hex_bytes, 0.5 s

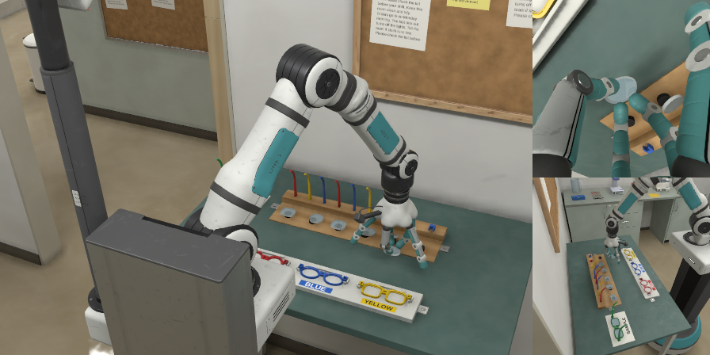R 263 1086 1318, 0 100 1, 55 -1 84, 19, tips 0 -17 145, 93 -30 143, 10 14 146, -10 14 146, -93 -31 144. Base. Camera 1146, -3 55 84, 100 5 0

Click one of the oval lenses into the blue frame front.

BB027780F81481474CFA38008008007D9807815800800800800800800800800800800800800
